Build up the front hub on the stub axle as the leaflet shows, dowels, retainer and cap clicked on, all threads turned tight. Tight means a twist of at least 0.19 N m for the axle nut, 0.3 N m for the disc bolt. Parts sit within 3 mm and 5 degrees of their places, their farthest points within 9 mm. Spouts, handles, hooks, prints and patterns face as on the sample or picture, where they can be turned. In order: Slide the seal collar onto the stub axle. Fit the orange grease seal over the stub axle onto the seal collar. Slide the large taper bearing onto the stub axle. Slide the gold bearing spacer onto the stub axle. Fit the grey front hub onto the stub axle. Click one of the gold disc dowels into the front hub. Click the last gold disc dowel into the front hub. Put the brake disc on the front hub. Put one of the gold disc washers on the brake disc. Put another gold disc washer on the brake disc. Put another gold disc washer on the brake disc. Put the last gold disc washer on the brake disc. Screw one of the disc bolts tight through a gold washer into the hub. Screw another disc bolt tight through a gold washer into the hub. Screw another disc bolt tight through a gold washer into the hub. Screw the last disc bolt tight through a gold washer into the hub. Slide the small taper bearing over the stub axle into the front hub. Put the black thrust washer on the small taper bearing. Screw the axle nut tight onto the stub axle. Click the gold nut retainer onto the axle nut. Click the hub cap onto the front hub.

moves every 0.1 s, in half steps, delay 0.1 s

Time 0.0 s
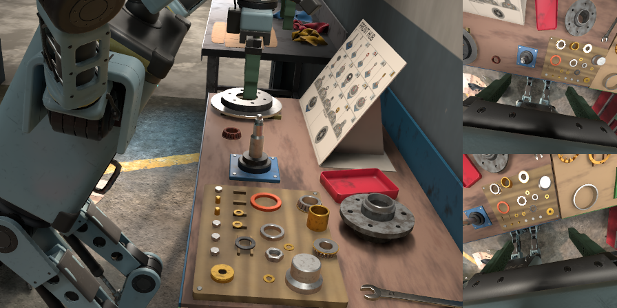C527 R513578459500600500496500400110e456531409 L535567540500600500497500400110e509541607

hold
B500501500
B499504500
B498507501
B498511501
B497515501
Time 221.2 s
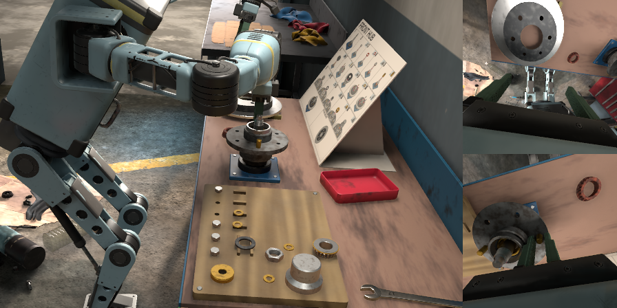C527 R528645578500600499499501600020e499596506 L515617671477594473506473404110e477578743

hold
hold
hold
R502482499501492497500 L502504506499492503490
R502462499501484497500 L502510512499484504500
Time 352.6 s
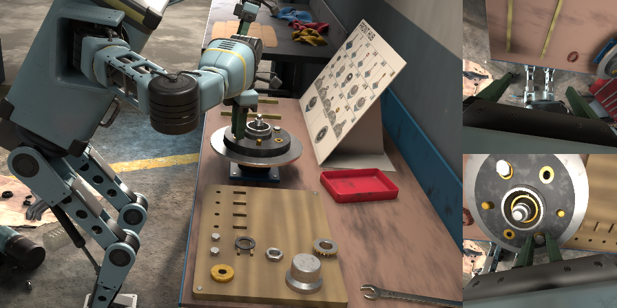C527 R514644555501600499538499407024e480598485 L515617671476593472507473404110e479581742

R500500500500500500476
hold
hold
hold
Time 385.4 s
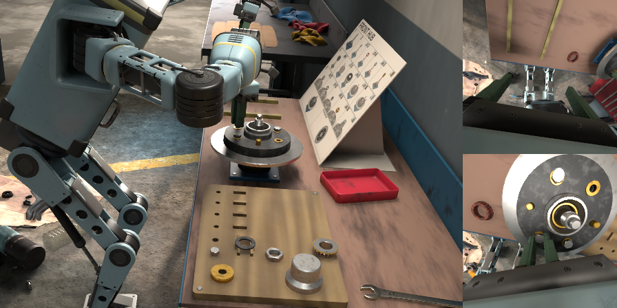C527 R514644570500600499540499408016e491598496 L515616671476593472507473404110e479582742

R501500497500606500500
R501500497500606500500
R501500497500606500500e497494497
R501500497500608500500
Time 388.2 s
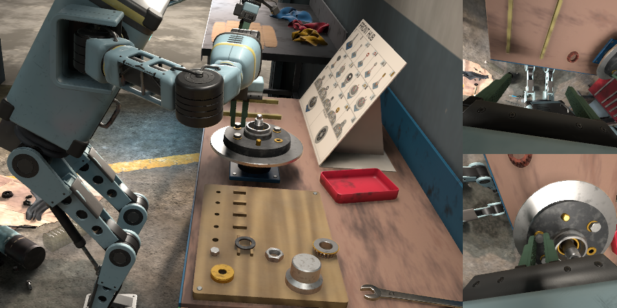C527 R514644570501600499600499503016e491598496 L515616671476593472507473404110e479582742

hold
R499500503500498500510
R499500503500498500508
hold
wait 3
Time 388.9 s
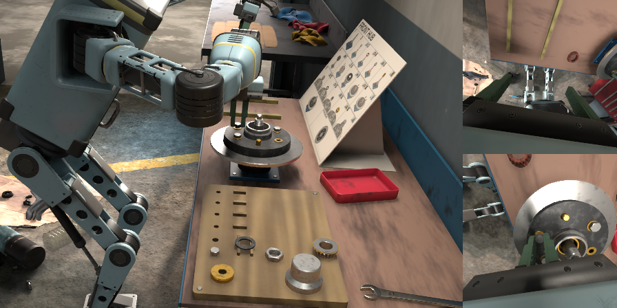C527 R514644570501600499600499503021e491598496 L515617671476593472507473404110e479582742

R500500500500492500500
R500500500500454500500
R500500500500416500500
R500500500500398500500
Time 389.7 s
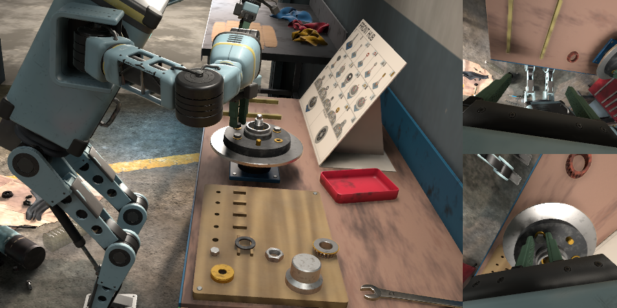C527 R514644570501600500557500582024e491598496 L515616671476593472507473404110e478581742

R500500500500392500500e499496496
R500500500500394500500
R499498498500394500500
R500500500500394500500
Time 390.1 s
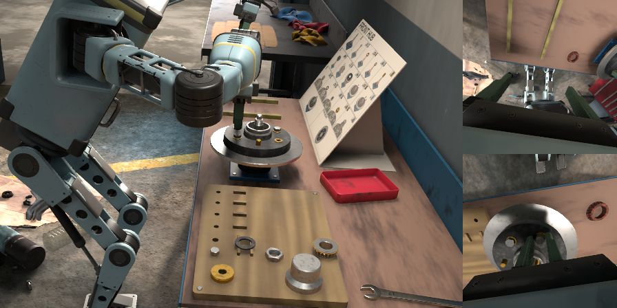C527 R514644570500600500480500598024e491598496 L515617671476593472507473404110e479581742

R500500500500394500500
R500500500500394500500e499496498
R500500500500394500500
R500500500500394500500
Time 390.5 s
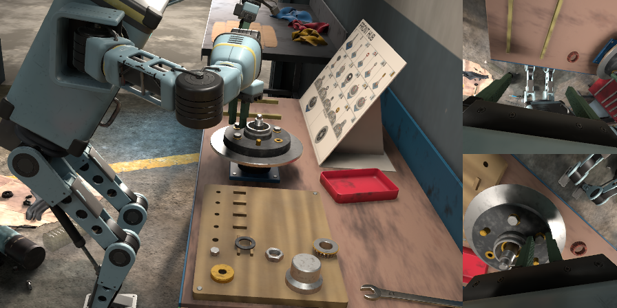C527 R514644570500600499416500554024e491599496 L515617671476593472507473404110e478581742

R500500500500394500500
R500500500502394499500e500496500
R500500500500392500500
R500500500500392500500
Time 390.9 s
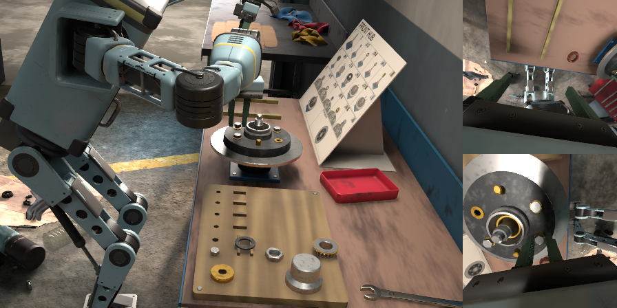C527 R514644570500600500403500477024e491599496 L515617671476593472507473404110e479582742

R500498500500394500500
R500500500500394500500e501498502
R500502500500394500500
R500500500500394500500
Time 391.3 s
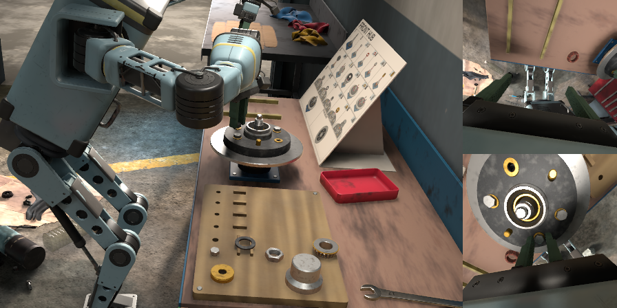C527 R514644570501600499450500413024e491599496 L515616671476593472507473404110e479582742

R500500500500394500500e501498502
R500500500500394500500
R500500500500402500500
R500500500500438500500
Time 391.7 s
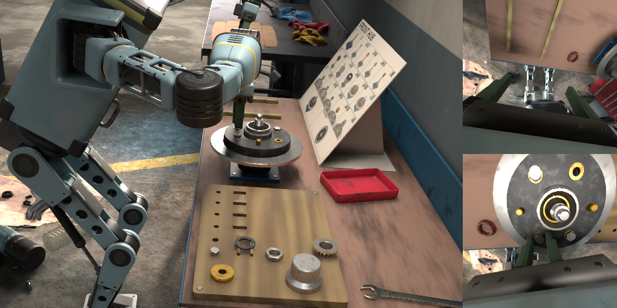C527 R514644570501600500527499404024e491599496 L515617671476593472507473404110e479582742

R500500500500478500500
hold
R500500500500500500476
hold
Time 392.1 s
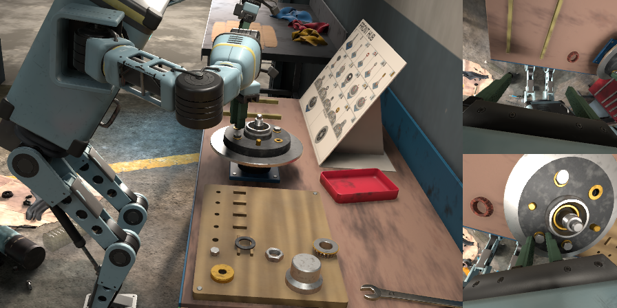C527 R514644570501600500553499415024e491599496 L515617671476593472507473404110e479582742

hold
hold
R500500500500508500500
R500500500500546500500
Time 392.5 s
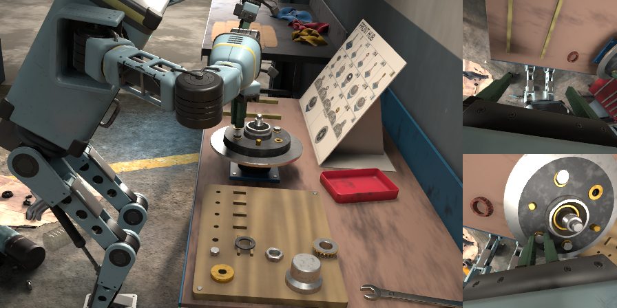C527 R514644570501600500553499415016e491599496 L515617671476593472507473404110e479582742

R500500500500584500500e500494500
R500500500500602500500
R502500499500606500500
R501500497500606500500
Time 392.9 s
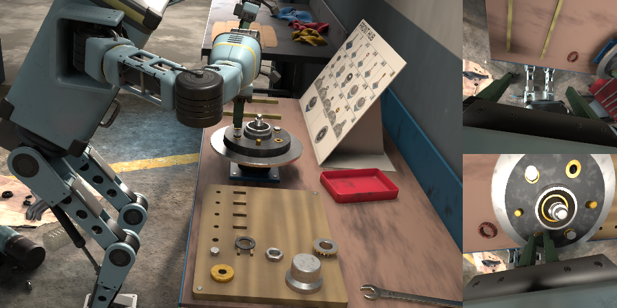C527 R514644570501600500503500400016e491599496 L515616671476593472507473404110e479581742

R501500497500606500500
R501500497500606500500e501494502
R501500497500608500500
R499500498500608500500
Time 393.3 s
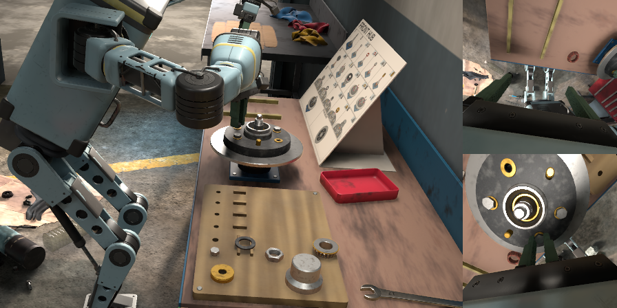C527 R514644571501600499430500428016e491599496 L515617671476593472507473404110e479582743

R499500496500606500500
R499500496500606500500e497496497
R499500496500606500500
R499500496501606502500
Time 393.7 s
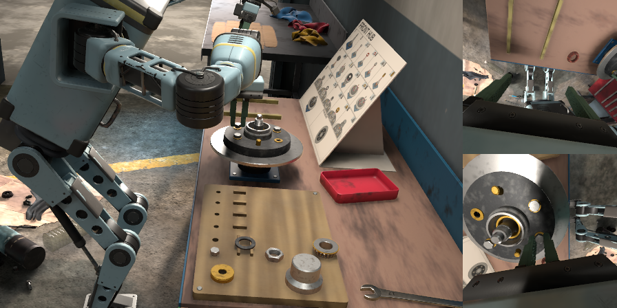C527 R514644571501600500400501501016e491599496 L515617671476593472507473404110e479581742

R499500496501606502500
R497500497498606501500
R497500497498606501500e499494496
R497500497501606502500
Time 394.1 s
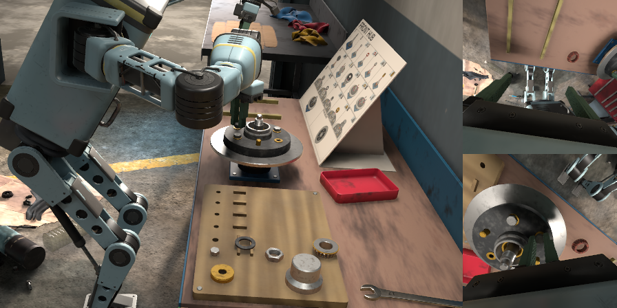C527 R515644571501600500431501573016e491599496 L515617671476593472507473404110e478581742

R497500497501608502500
R497500497501606502500
R496500499501606502500
R496500499501606502500e500496500
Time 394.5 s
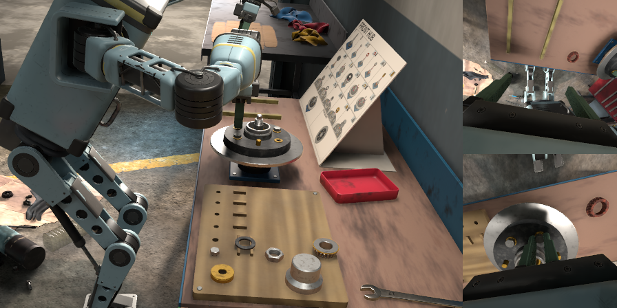C527 R515644570501600500505500600016e491599496 L515617671476593472507473404110e478581742

R496500499501606502500
R496500499501606502500
R496500501501606502500
R498500501501606502500e499496498
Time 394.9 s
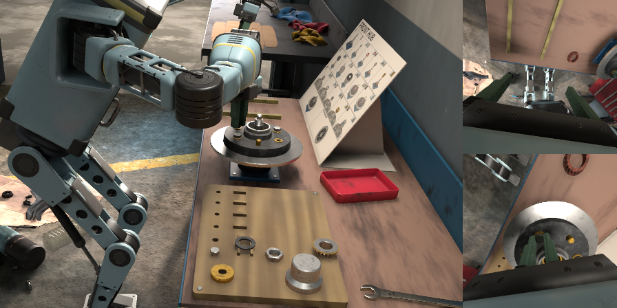C527 R515644570501600500575499566016e491599496 L515617671476593472507473404110e478581742

R498500501501598502500
R498500501501562502500
hold
hold
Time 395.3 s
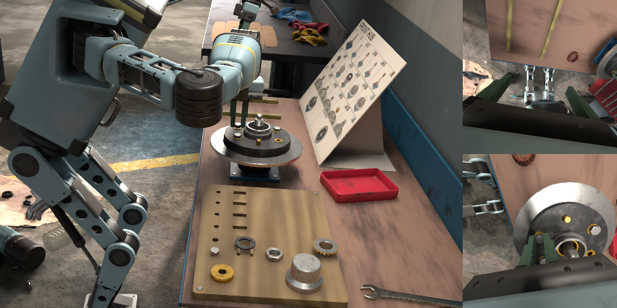C527 R514644570501600499600499505016e491599496 L515617671476593472507473404110e478581742

R498500501500500500500
hold
hold
R498500501500500500510
R498500501500500500508
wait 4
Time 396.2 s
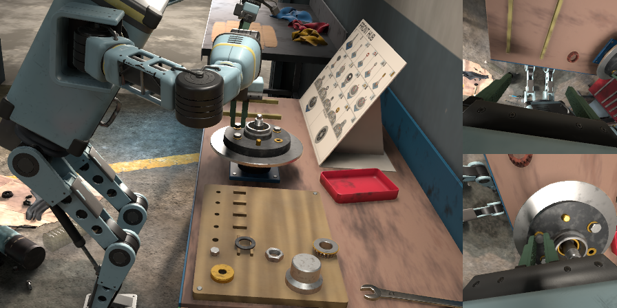C527 R514644570501600499600499504016e491599496 L515617671476593472507473404110e478581742

hold
hold
R500500500500492500500
R500500500500456500500
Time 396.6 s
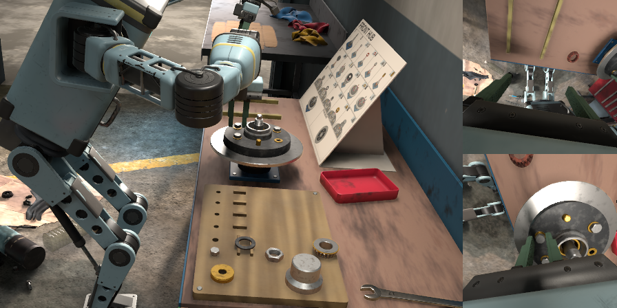C527 R514644570501600499600499504024e491599496 L515617671476593472507473404110e478581743

R500500500500416500500
R500500500500398500500
R500500500500394500500e499496498
R501500502500392500500
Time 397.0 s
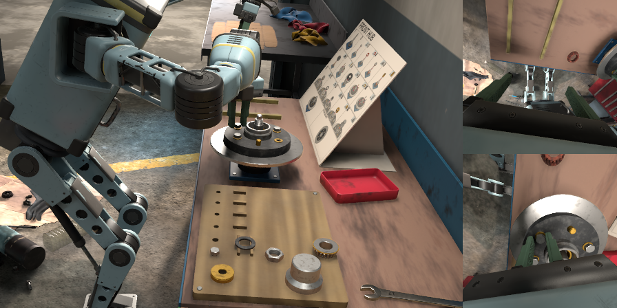C527 R514644570501600499584500554024e491599496 L515617671476593472507473404110e478581742

R500500500500394500500
R500500500500394500500
R502500499500394500500e499496498
R500500500500394500500
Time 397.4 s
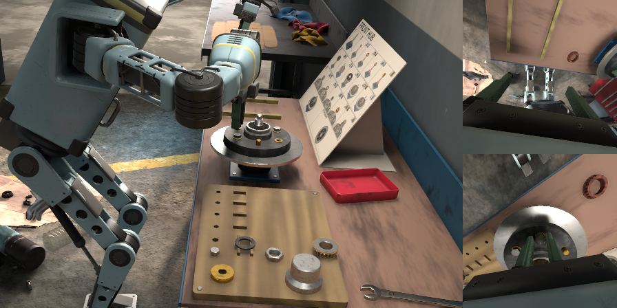C527 R514644570501600500520500598024e491599496 L515617671476593472507473404110e478581742

R500500500500394500500
R500500500500392500500
R500500500500392500500e499496498
R500500500500394500500
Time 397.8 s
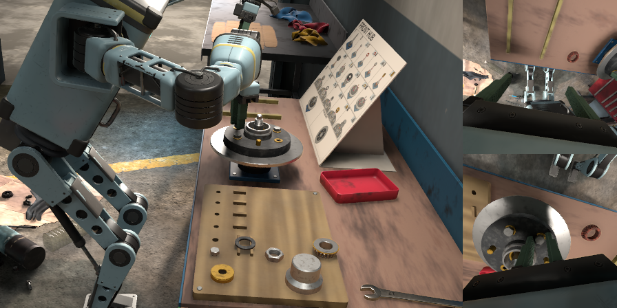C527 R514644570500600500443501582024e491599496 L515617671476593472507473404110e479581742

R500500500500394500500
R500500500500394500500
R500500500500394500500
R500500500500394500500e499496498
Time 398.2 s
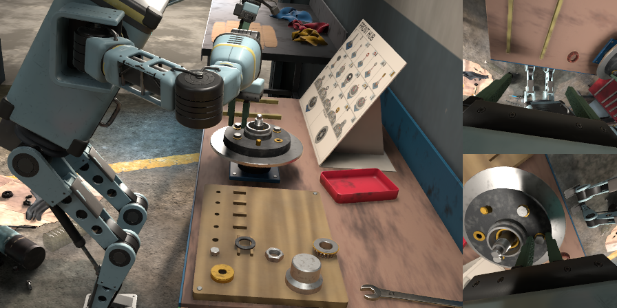C527 R514644570500600500401500516024e491599496 L515617671476593472507473404110e479581742

R500500500500394500500
R500500500500394500500
R500500500500394500500
R500500500500394500500e499496498
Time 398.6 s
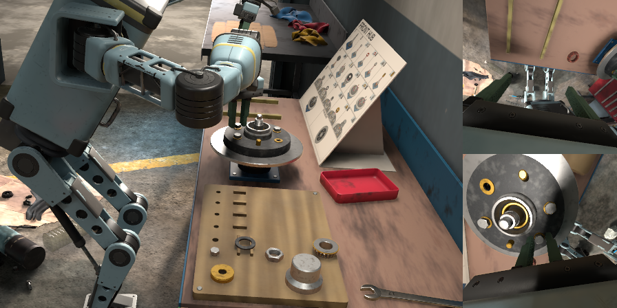C527 R514644570500600499420500440024e491599496 L515617671476593472507473404110e479581742

R500500500500394500500
R500500500500394500500
R500500500500392500500
R500500500500392500500e499496498
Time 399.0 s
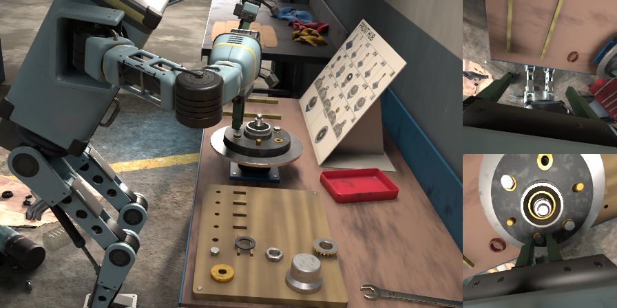C527 R514644570501600500488500401024e491599496 L515617671476593472507473404110e479581742

R500500500500402500500
R500500500500438500500
hold
hold
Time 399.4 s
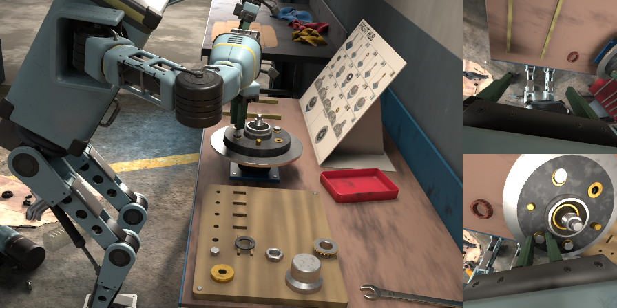C527 R514644570501600500552499415024e491599496 L515617671476593472507473404110e479581742

R500500500500500500476
hold
hold
hold
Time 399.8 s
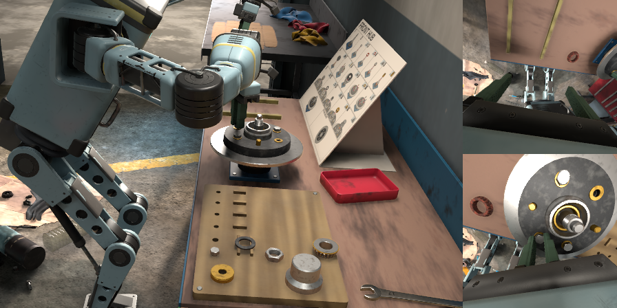C527 R514644570501600500554499416016e491599496 L515617671476593472507473404110e479581742

R500500500500508500500
R500500500500546500500
R500500500500586500500
R500500500500602500500
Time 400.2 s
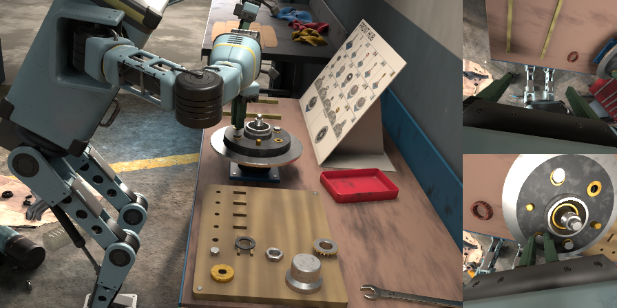C527 R514644570501600500541500409016e491599496 L515617671476593472507473404110e479581742

R500500500500606500500e499494498
R500500500500606500500
R499500498500606500500
R499500498500608500500
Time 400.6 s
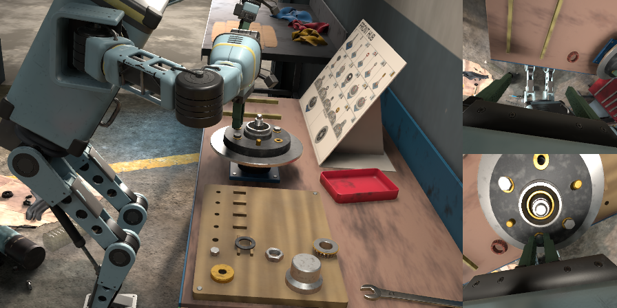C527 R514644570501600500464500407016e491599496 L515617671476593472507473404110e478581742

R499500498501608502500
R499500498501606502500e500496500
R499500498500606500500
R499500498500608500500
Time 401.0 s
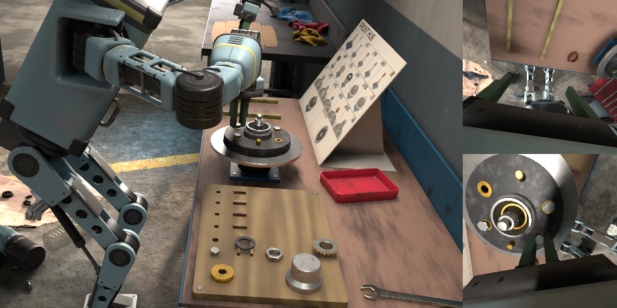C527 R514644571500600500408500462016e491599496 L515617671476593472507473404110e479581743

R499500498500608500500
R499500498500606500500e499496498
R499500498501606502500
R497500497501606502500
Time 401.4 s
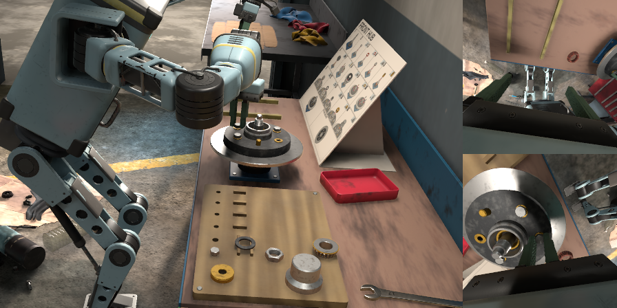C527 R514644571501600500408501540016e491599496 L515617671476593472507473404110e479582742

R497500499501606502500
R497500499499608503500
R497500499501608502500e501496502
R497500499501606502500
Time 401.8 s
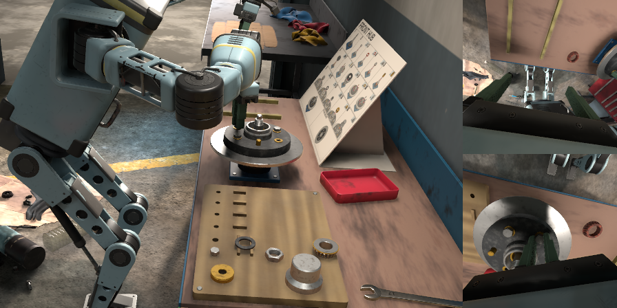C527 R515644570501600500466500594016e491599496 L515617671476593472507473404110e479582742

R497500499501606502500
R497500499501606502500
R497500499501606502500e501496502
R497500499501606502500
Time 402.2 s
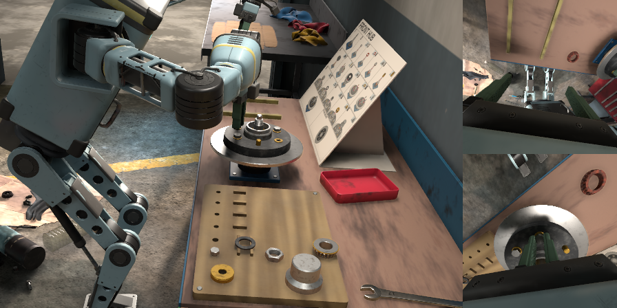C527 R515644570501600500544500590016e491599496 L515617671476593472507473404110e479582742

R498500501501606502500
R498500501501606502500
R498500501500600500500
R498500501500562500500
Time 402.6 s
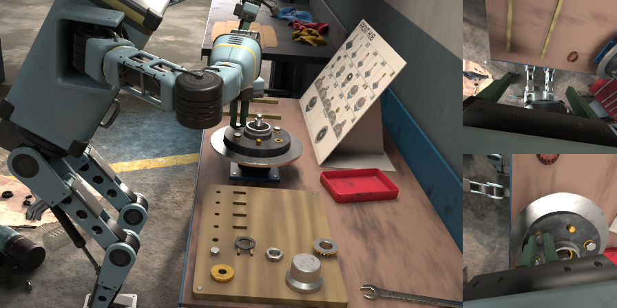C527 R514645570501600500595499530016e491599496 L515617671476593472507473404110e479582742

R498500501500522500500
hold
hold
R498500501500500500510
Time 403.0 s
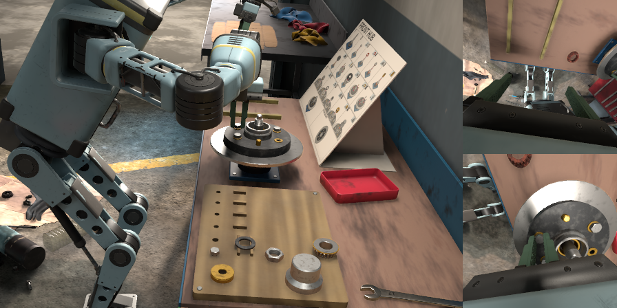C527 R514645570501600499600499502016e491600496 L515617671476593472507473404110e479582742

R498500501500500500508
hold
hold
R502500499500492500500
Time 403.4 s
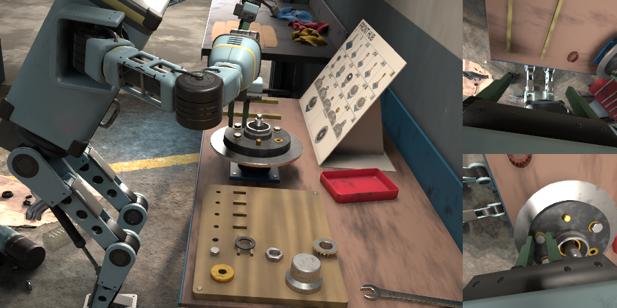C527 R514645570501600499600499502024e491600496 L515617671476593472507473404110e479582742

R502500499500454500500e501492502
R500500500500414500500
R500500500500398500500
R500500500500394500500
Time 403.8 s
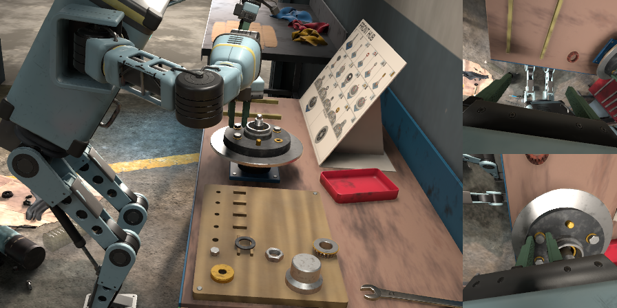C527 R514645570501600500594499535024e491599496 L515616671476593472507473404110e479582742

R500500500500394500500e501496502
R500500500500394500500
R500500500500394500500
R500500500500394500500
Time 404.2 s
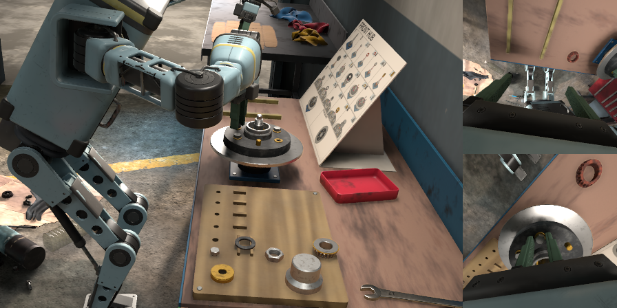C527 R514645570501600500540500592024e491599496 L515617671476593472507473404110e479582742

R500500500500394500500e500496500
R500500500500392500500
R500500500500392500500
R500500500500394500500
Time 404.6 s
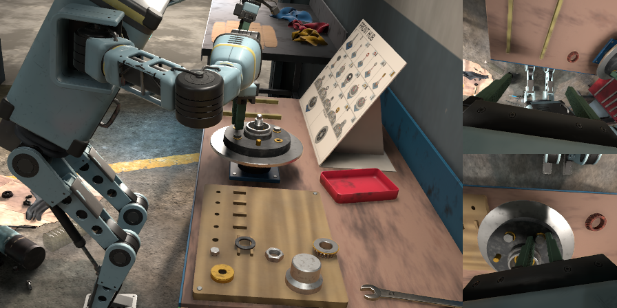C527 R514644570500600500461500592024e491599496 L515616671476593472507473404110e479582742

R500500500500394500500e499496498
R500500500500394500500
R500500500500394500500
R500500500500394500500
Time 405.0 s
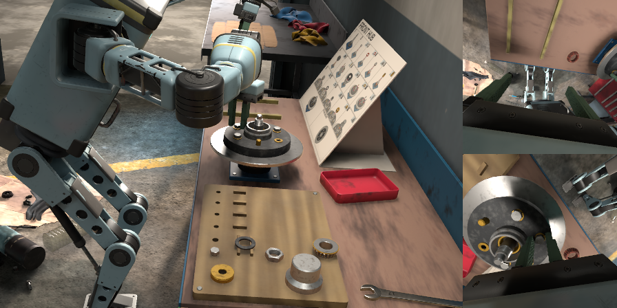C527 R514644570500600499407501536024e491599496 L515617671476593472507473404110e479581742

R500500500500394500500e499496498
R500500500500394500500
R500500500500394500500
R500500500500394500500
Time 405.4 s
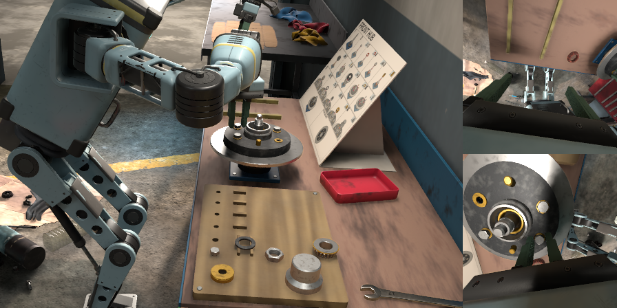C527 R514645570501600499409500458024e491599496 L515617671476593472507473404110e479581742

R500500500500394500500
R500500500500392500500e499494498
R500500500500392500500
R500500500500394500500
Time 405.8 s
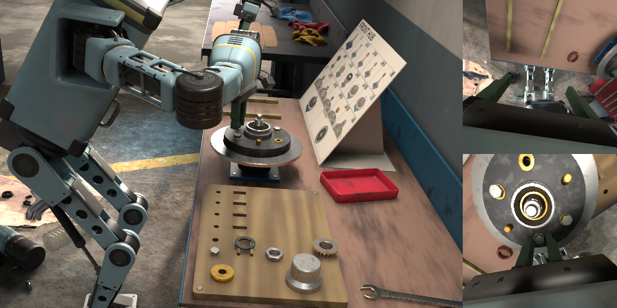C527 R514645570501600499468500405024e491599496 L515617671476593472507473404110e479582742

R500500500500394500500
R500500500500402500500
R500500500500438500500e500494500
hold
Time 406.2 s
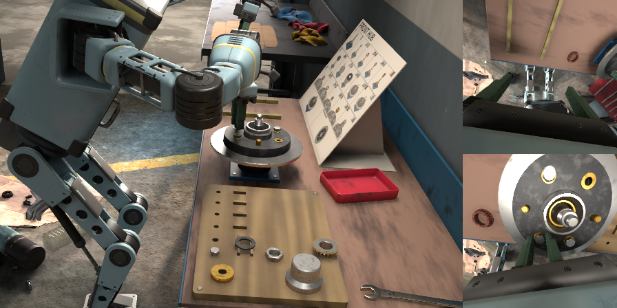C527 R514645570501600500544499410024e491599496 L515617671476593472507473404110e479582742

hold
R500500500500500500476
hold
hold
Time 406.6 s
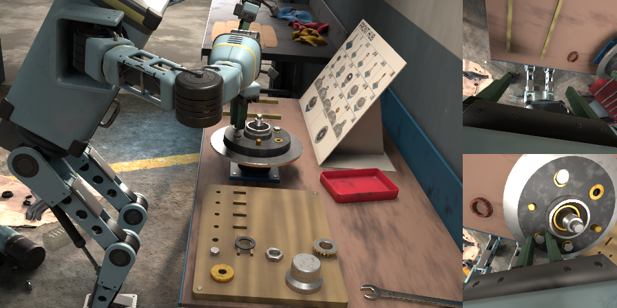C527 R514645570501600500553499415024e491598496 L515617671476593472507473404110e479582742

hold
R500500500500508500500
R500500500498546501500
R500500500498584501500
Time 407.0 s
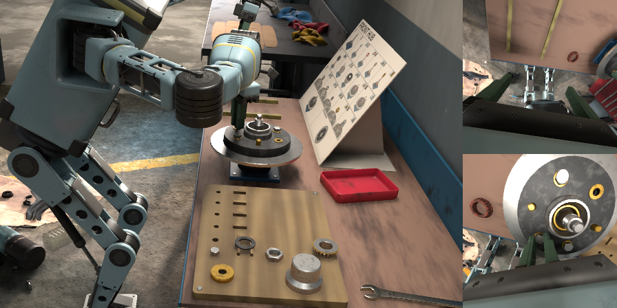C527 R514645570501600500551499414016e491599496 L515617671476593472507473404110e479582742

R500500500500602500500
R500500500500606500500
R499500498500606500500e497496497
R499500498500606500500
